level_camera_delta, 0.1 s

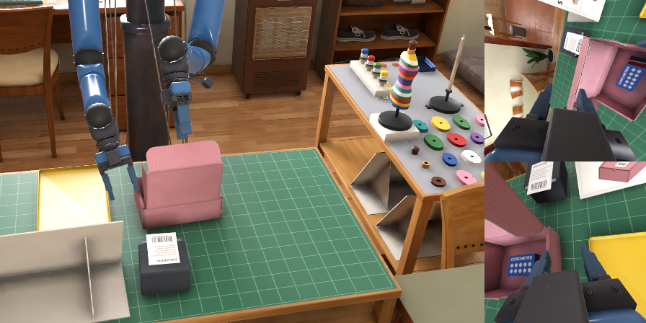R -261 1106 1418, 37 73 -57, -92 18 -36, 61. L -96 893 1408, 19 72 -67, -20 69 69, 50. Base. Camera 1190, 4 57 82, 100 -6 0

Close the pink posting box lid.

R499508500501500503499 L520508458507499502500 B500500500
